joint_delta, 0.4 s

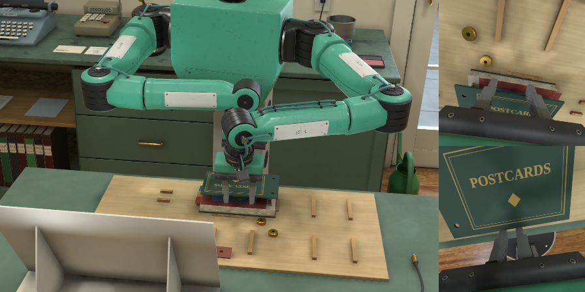R joints 83 0 -89 101 -96 92 91, 421 139 66, 0 -1 -100, 18 -98 1, 15. L joints 85 38 -88 98 95 -94 -109, 564 167 69, -19 -2 -98, 18 -98 -1, 50. Torso joints 593. Base. Camera 1910 501 915, -86 -25 -45, -28 96 2

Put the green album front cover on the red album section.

R500499501496497499500499 L496500502501508501499499 B500500500
